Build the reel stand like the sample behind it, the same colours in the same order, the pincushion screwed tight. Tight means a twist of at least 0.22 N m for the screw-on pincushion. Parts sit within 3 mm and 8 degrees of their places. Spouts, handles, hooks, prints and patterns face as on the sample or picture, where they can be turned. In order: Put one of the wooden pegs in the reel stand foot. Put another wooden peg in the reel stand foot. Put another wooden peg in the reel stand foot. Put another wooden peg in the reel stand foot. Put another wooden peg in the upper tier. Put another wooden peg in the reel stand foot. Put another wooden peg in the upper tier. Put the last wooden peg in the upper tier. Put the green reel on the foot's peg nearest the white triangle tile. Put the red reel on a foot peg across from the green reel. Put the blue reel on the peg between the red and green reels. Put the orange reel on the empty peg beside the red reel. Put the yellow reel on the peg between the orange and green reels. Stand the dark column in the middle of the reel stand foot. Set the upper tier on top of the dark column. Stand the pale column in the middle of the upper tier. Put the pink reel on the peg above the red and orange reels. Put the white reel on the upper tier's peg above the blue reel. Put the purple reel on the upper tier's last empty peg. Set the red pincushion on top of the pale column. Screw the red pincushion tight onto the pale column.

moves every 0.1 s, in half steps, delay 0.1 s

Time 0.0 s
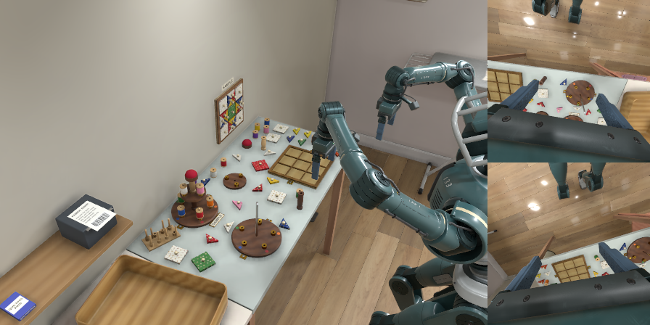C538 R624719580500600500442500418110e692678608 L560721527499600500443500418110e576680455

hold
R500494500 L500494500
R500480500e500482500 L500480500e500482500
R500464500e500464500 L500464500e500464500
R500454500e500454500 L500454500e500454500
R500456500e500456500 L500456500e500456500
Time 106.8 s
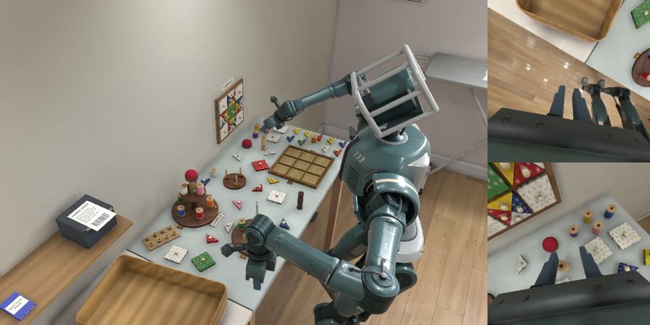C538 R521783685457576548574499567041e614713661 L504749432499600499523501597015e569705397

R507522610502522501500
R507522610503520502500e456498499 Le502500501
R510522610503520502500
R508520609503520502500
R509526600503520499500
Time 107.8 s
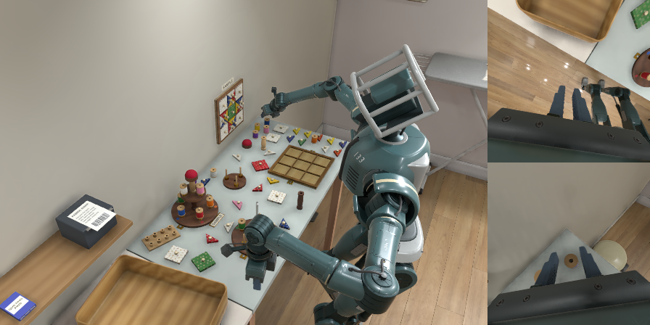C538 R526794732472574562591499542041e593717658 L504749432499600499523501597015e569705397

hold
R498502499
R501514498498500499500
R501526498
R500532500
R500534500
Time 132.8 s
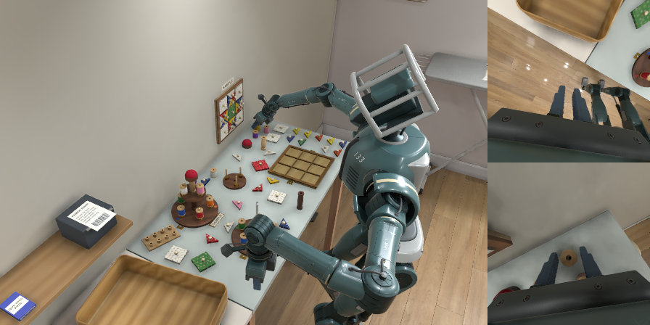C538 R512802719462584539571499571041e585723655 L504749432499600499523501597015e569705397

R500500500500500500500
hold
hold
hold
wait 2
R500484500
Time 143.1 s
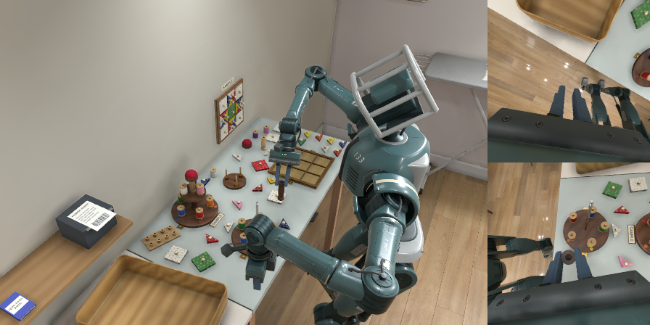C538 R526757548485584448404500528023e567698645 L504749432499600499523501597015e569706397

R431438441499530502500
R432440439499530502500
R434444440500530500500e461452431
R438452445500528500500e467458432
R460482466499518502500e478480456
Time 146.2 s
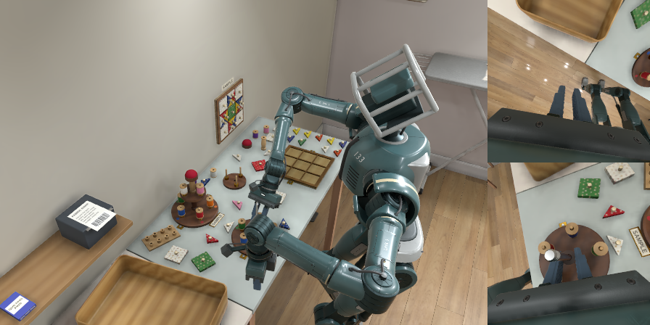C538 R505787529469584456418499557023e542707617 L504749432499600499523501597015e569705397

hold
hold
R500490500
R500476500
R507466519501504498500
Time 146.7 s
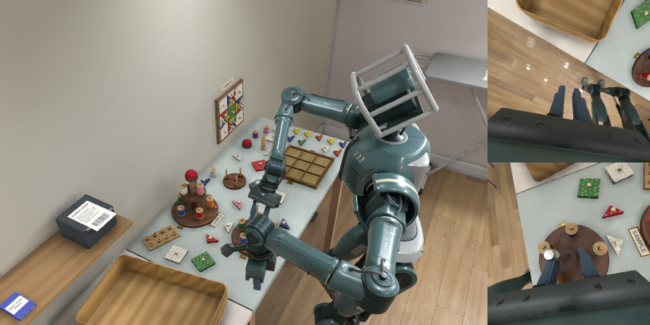C538 R504785529468584456418499558036e543706617 L504749432499600499523501597015e569705397

R521466550506510494500
R529476582512518491500e533462546
R532496600515522488500e541468556
R520510609516524486490e542480554
R498514614517528484500e536486544
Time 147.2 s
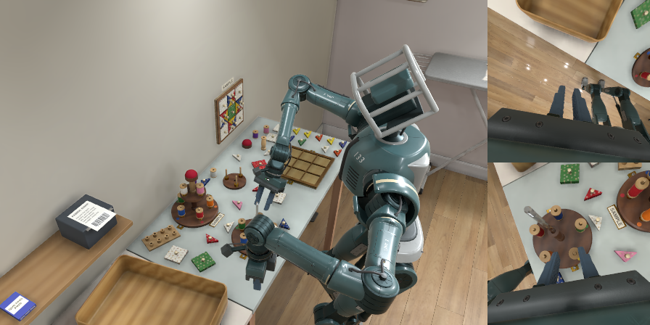C538 R510781547469589467427500568035e549699627 L504749432499600499523501597015e569706397

R475512609516528482500e525488527
R457512603517528480500
R448512599514528481500
R447512597513528480500
R448512595513528480500
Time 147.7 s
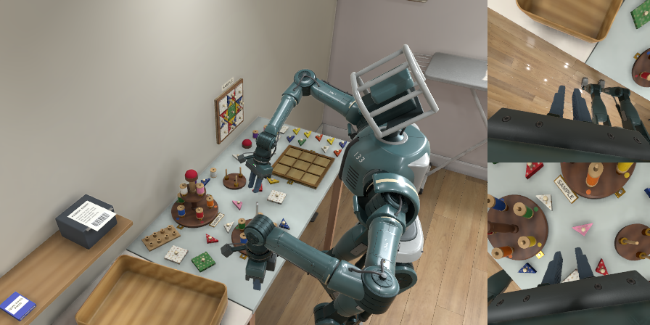C538 R502784575479597487447500585026e556697634 L504749432499600499523501597015e569705397

R447512597513528480500
R448510595510528480500
R450510592510526480500
R459510574508522484500
R473514547504514490500
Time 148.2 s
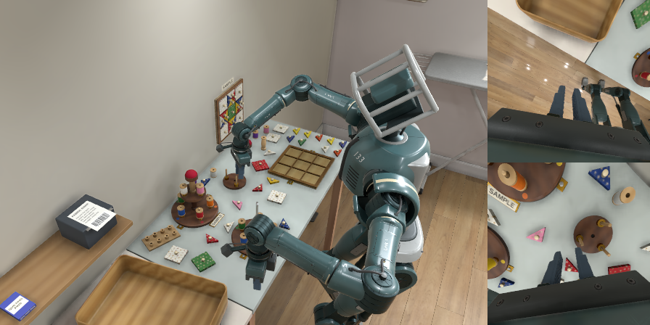C538 R489787600497600499469500595026e553702632 L504749432499600499523501597015e569705397

R487512525502508497500
R495506509
hold
hold
hold
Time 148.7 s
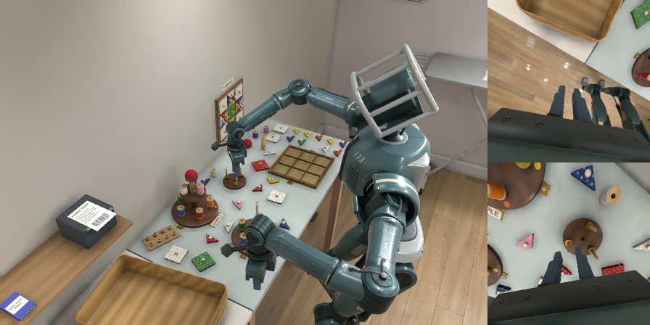C538 R486789605500600501474499597026e551705630 L504749432499600499523501597015e569705397

R501516503
R501534503
R502550501501500498500
R500558500
R500558500
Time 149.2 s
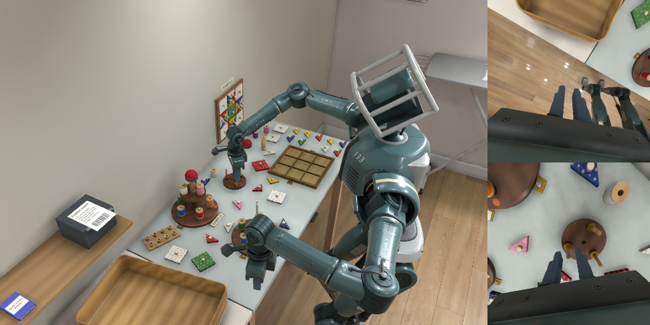C538 R486796605501600501474499597026e550708629 L504749432499600499523501597015e569705397

R501548498
R500530500e494514491
R498514499e497500493
hold
R500500500
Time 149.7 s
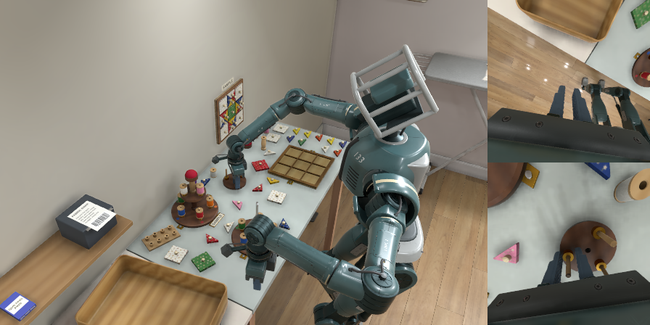C538 R486805605501600501474499597026e548714626 L504749432499600499523501597015e569706397

hold
R500500500500500500474
hold
hold
hold
hold
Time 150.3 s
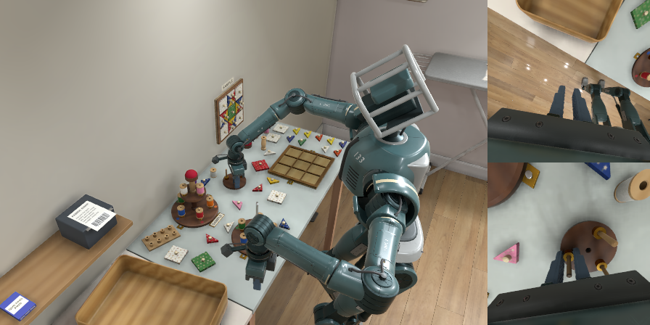C538 R486805605501600501474499597018e548714626 L504749432499600499523501597015e569706397

hold
R500484500
R500464500
R501430498
R504410490500496500500
R512404470500490500500
R521416443500482500500
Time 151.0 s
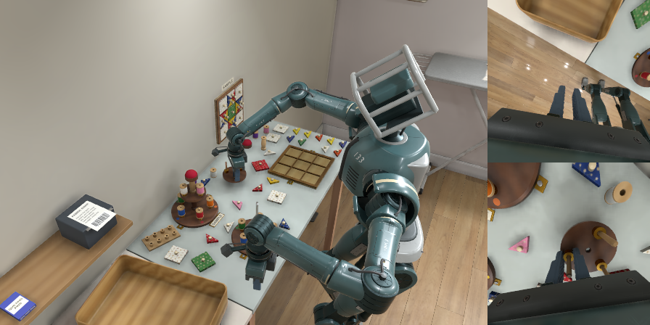C538 R487790604500600501472499596018e551704629 L504749432499600499523501597015e569706397

R528434421501476498500
R531448409501474498500
R534454403498472499500
R534456403498472499500e488466469
R535456402500470500500
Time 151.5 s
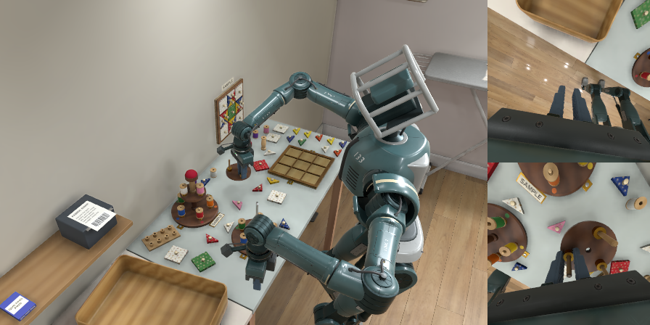C538 R493775584500600501454499589018e550696626 L504749432500600499523501597015e569706397

R535456402500470500500
R534456403500472500500
R533456405498472499500
R531456404498472499500
R534456403500472500500
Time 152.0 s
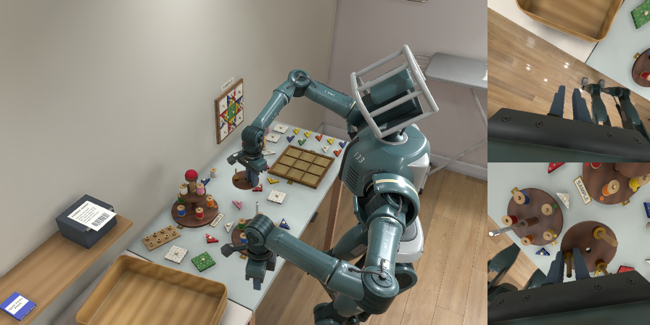C538 R502763558500600501432500573018e546688615 L504749432500600499523501597015e569706397

R534456403500472500500e486474435
R534458403500470500500e488474432
R532472407500472500500
R528488416500476500500
R516512451500486500500
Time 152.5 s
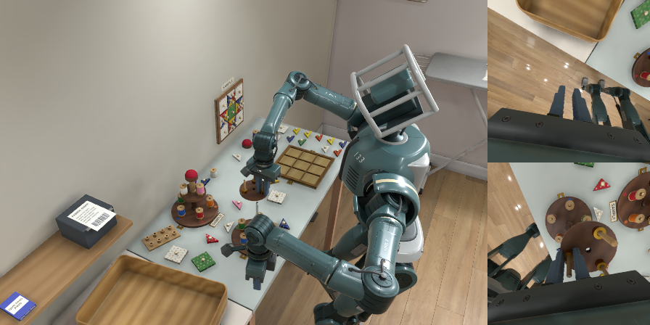C538 R511753532500600501415499553018e542682598 L504749432499600499523501597015e569705397

R505528484
R500522500
hold
hold
hold
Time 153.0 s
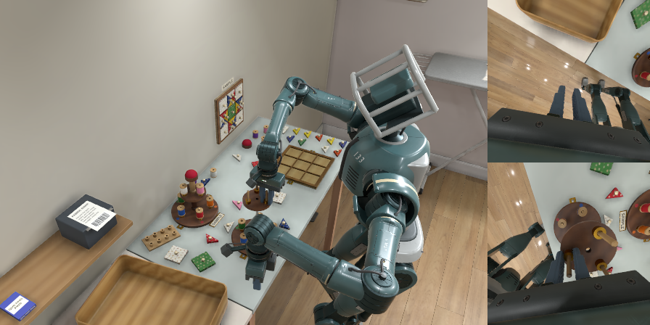C538 R513756525500600501412499547018e540684593 L504749432499600499523501597015e569705397

R499506502500498500500
R497512501
R500520500
R500526500
R500544500
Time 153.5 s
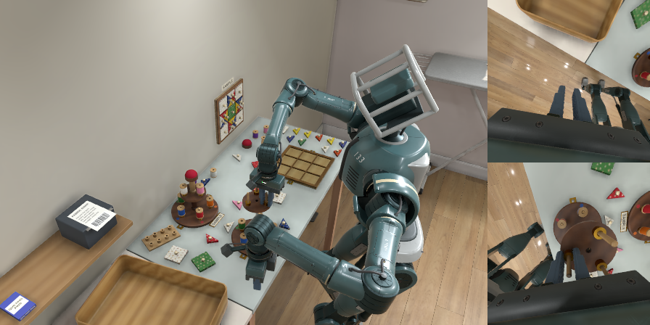C538 R513759525500600501412499547018e540686592 L504749432499600499523501597015e569705397

R498556499
R500562500
R500562500
R499556502
R500548500
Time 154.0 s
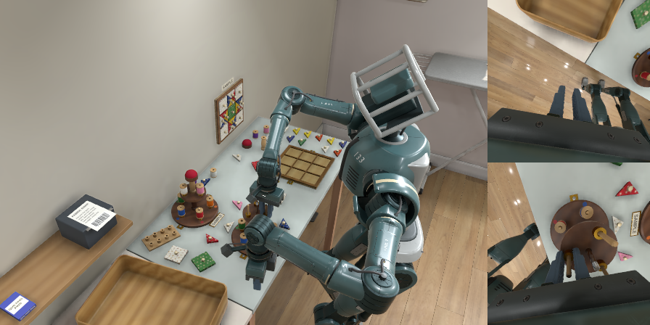C538 R513775525500600501411499547018e537693591 L504749432499600499523501597015e569705397

R500532500
R500516500
hold
hold
hold
R499500502500500500510
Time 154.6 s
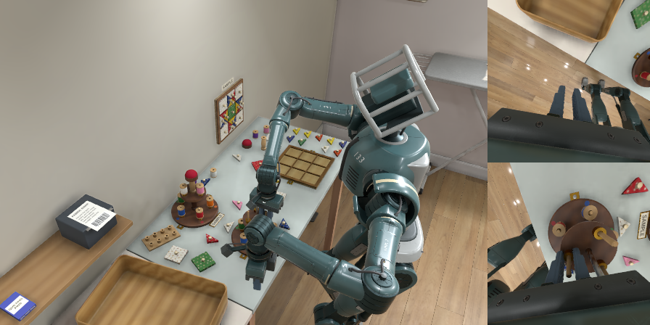C538 R513781525500600501412500547018e536697590 L504749432499600499523501597015e569705397

R500500500500500500508
R500500500
hold
R500492500
R500476500
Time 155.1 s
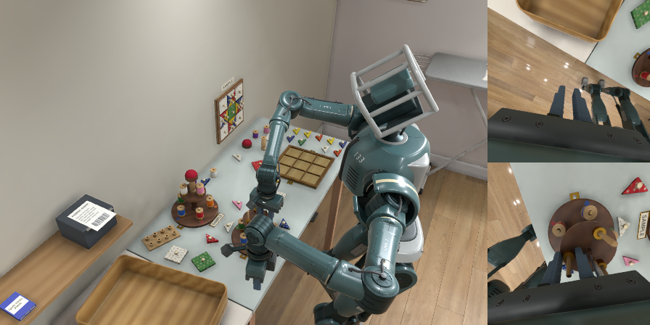C538 R513781525500600501412500547026e536697590 L504749432499600499523501597015e569705397

R507466519497502501500
R523466550494504501500e518466563
R534478578492504505500e529464591
R541494594491504504500e536478605
R544506600491506504510e545488613
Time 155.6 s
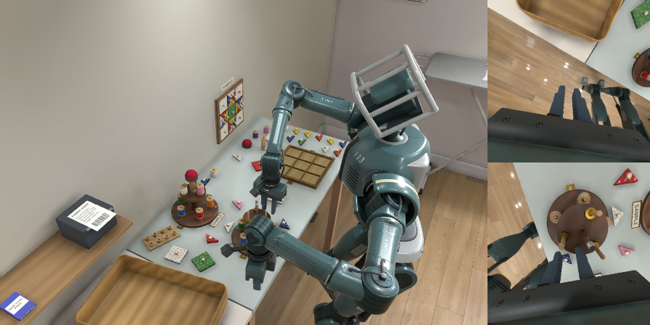C538 R517774535498600497413499549026e540691602 L504749432500600499523501597015e569705397

R543510602490506505500e555494612
R537510603490506505500
R529508605490506505500
R518510608491506506500
R505510606491506506500
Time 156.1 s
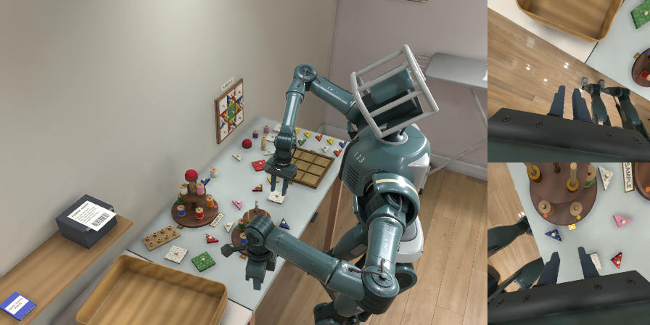C538 R527776562492599488415500553036e556690632 L504749432499600499523501597015e569705397

R494508609490506505500
R489508609490508505500e601546572
R488510610491508506500
R487510612491506506500
R486508609491506506500
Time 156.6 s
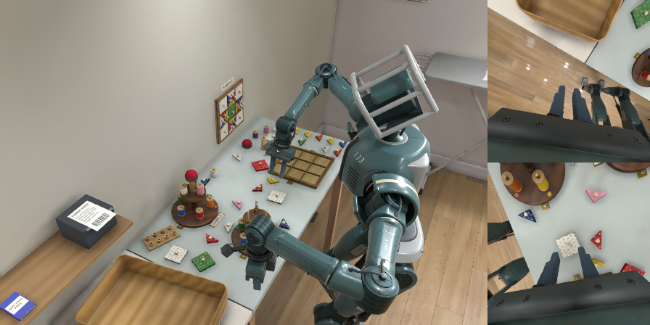C538 R527778591486597479419500558036e583700654 L504749432500600499523501597015e569706397

R487510608491506506500
R487510608492506509500
R486508609492506509500
R486508609491506506500
R486508609491506506500
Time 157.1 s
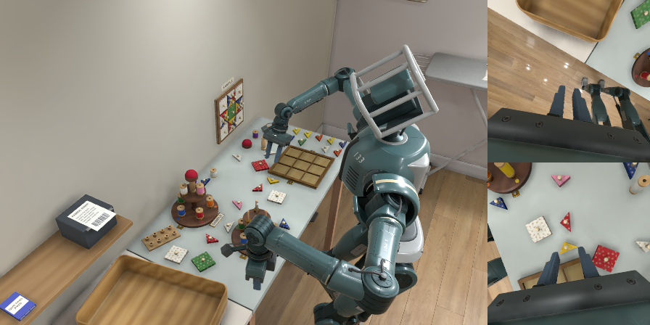C538 R524781620478593472422500563036e603708660 L504749432499600499523501597015e569706397

R486508609492506509500
R488508610492508509500
R488510610492508509500
R485508611492506509500
R486508609493506507500
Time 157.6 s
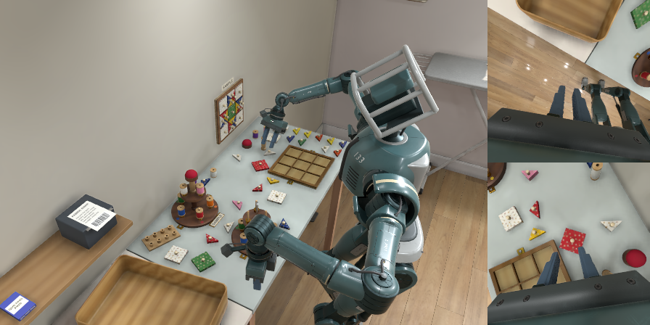C538 R521783649469589466426501568036e609711661 L504749432499600499523501597015e569706397

R487508605493506507500
R490512588493504507500
R493514557497502505500
R497512528501502503500
hold
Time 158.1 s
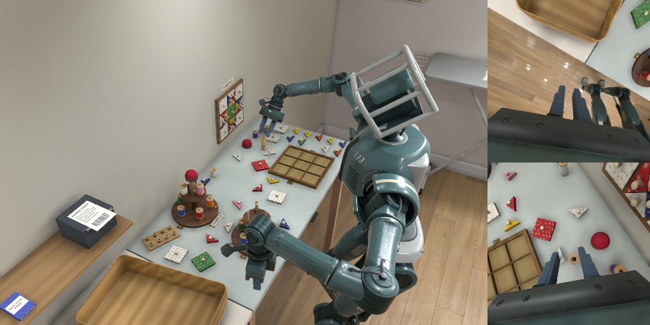C538 R518786673463584461429501570036e600713660 L504749432499600499523501597015e569706397

R499502502
hold
hold
R502512501498500499500
R502526501e485502498
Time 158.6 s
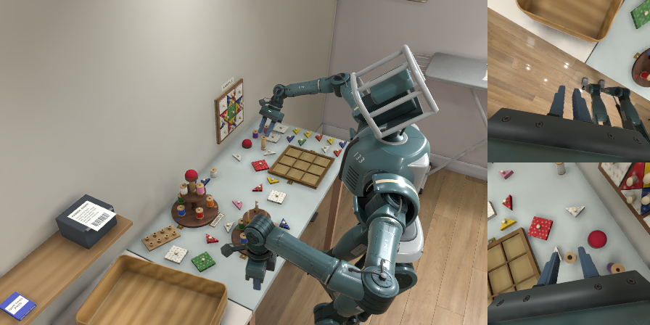C538 R518787674462584462429500571036e599714660 L504749432499600499523501597015e569706397

R500532500
R499530502
R500522500
R500510500
hold
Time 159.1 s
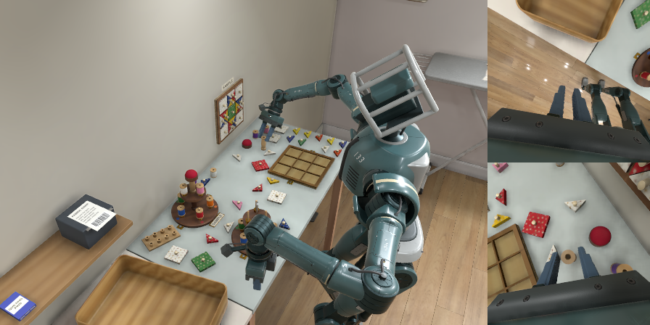C538 R518794674462584462429501571036e596715659 L504749432499600499523501597015e569705397

hold
R500502500500500500464
hold
R500500500
hold
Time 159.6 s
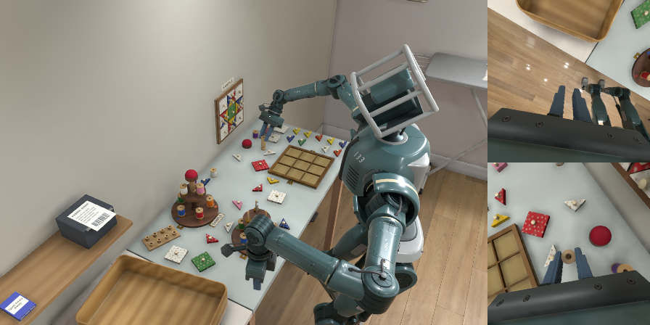C538 R518794674462584462429501571023e596715659 L504749432499600499523501597015e569705397

hold
hold
R500484500
R501462498
R500436486
R497420467500502500500
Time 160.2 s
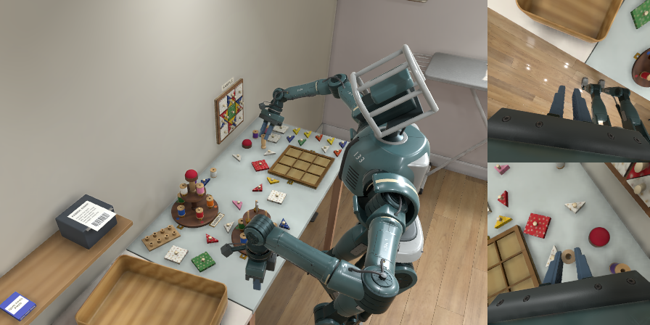C538 R518790674462584462429501571023e598714659 L504749432499600499523501597015e569705397

R494428437
R493446409500502500500
R491462393500504500500
R490470390
R490472390498504499500
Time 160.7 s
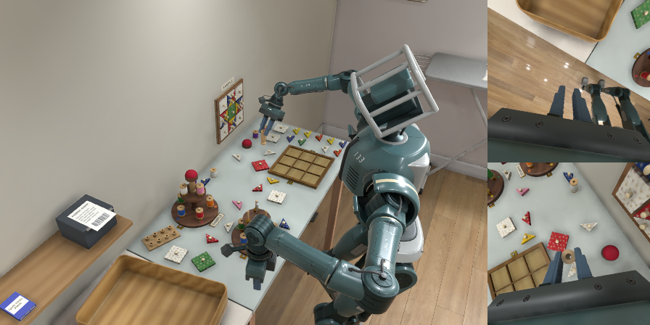C538 R517774656461585463431500573023e609711661 L504749432499600499523501597015e569705397

R490474390
R492474391497504501500
R491474389499504502500e482486498 Le502500501
R490474390500504500500
R490472390
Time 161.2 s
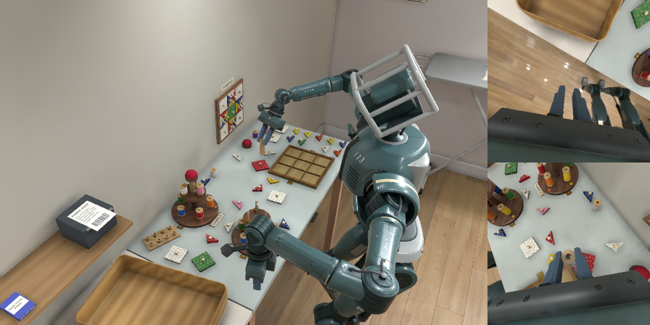C538 R514767627460584464434500575023e609709661 L504749432499600499523501597015e569705397

R492476391498504499500
R490474390
R489474392500504500500e436470486
R491474393500504500500e428460476
R492474391498504499500
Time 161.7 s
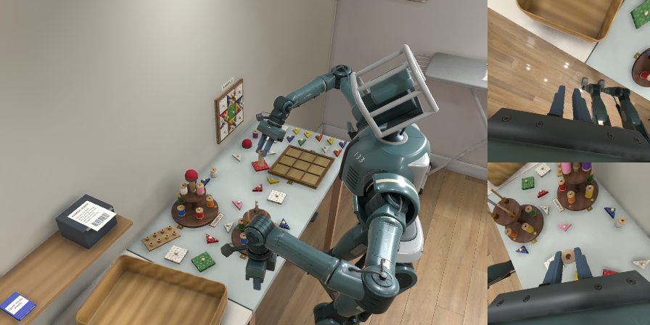C538 R511760598458584466436500577023e595703658 L504749432499600499523501597015e569705397

R492474391498504499500
R489474392499504502500
R491476393499504502500e419460448
R490474390498504499500e417460437
R489472392498504499500e422460428
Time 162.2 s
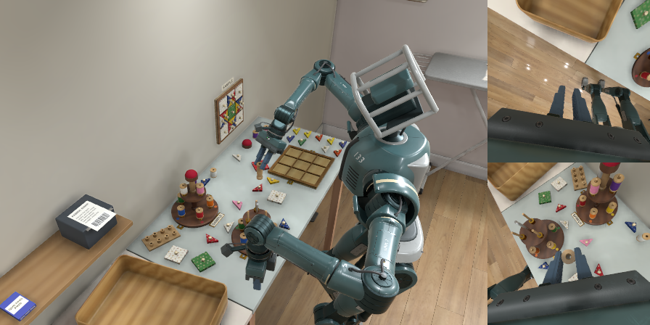C538 R508753569457584467439500579023e573692647 L504749432499600499523501597015e569705397

R489474392500504500500
R491474393499504502500
R490474395499504502500
R490478402500504500500e449474415
R493488428
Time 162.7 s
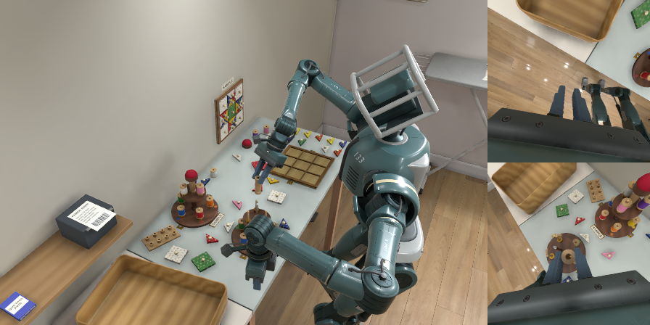C538 R505746540455584468442500581023e554684626 L504749432499600499523501597015e569705397

R496500460499502502500
R500504486
hold
hold
R500500500
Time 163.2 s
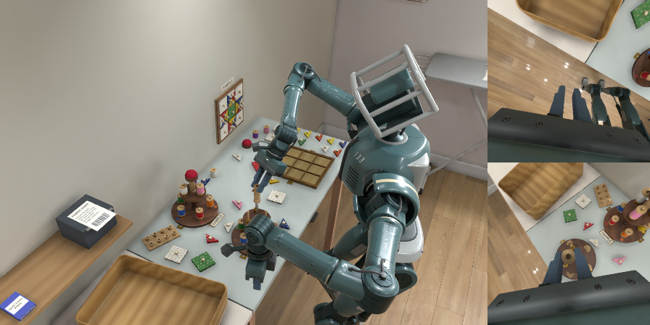C538 R504745529454583469443500582023e549682616 L504749432499600499523501597015e569705397

hold
R500506500
R500516500501500498500
R500530500
R500540500
R500556500
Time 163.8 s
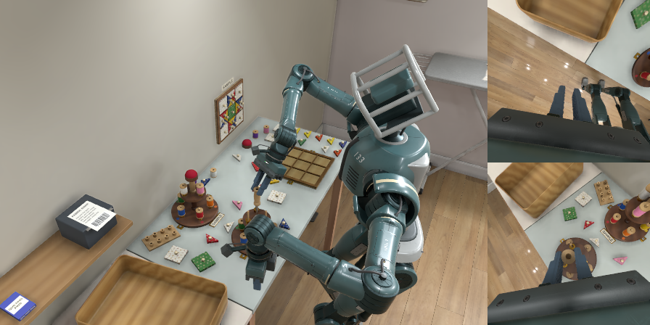C538 R504749529455584469443500582023e548683616 L504749432499600499523501597015e569705397

R500566500e485530493
R500566500e485530493
R500556500e487530494
R500538500
R500520500
